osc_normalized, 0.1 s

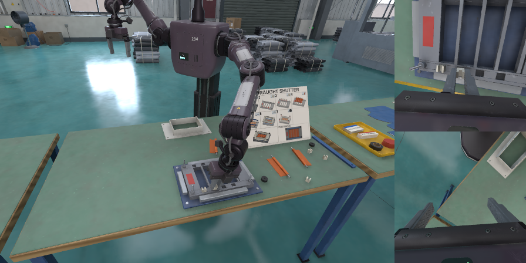R 344 -293 1213, 0 0 -100, 0 100 0, 110. L 585 402 852, 1 -26 -97, -71 67 -19, 15. Base. Camera 1105 599 1449, -74 -41 -54, -50 87 3

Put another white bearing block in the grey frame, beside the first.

[0.001, -0.004, -0.001, 0.000, 0.000, 0.000, -1.00, -0.005, -0.002, -0.007, 0.000, 0.000, 0.000, 0.99, 0.000, 0.000, 0.000]
